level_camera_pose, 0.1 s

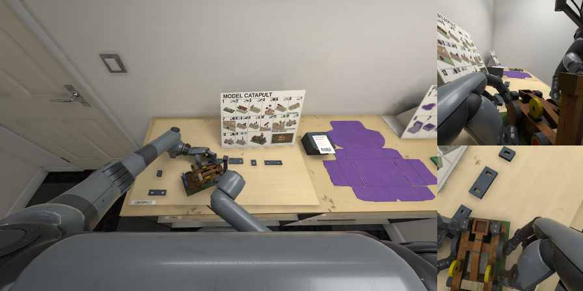R -19 649 231, -70 67 25, 71 70 9, 13, tips 17 26 124, 25 67 125, 6 44 75, -13 40 67. L -40 676 333, 56 59 -58, -83 42 -37, 21, tips 15 -21 108, 26 -72 109, 6 -45 63, -14 -43 56. Base. Head 0 56. Camera 713, 0 83 56, 100 0 0
R495662308430567525571570509013t500500500i500500500m500500500r500500500 L490669333556559442417542463021t500500500i500500500m500500500r500500500 B500500500 E500500

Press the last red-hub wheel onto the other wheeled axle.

R495662308430567525571570509014 L490669333556559442417542463025t500503500i500498500
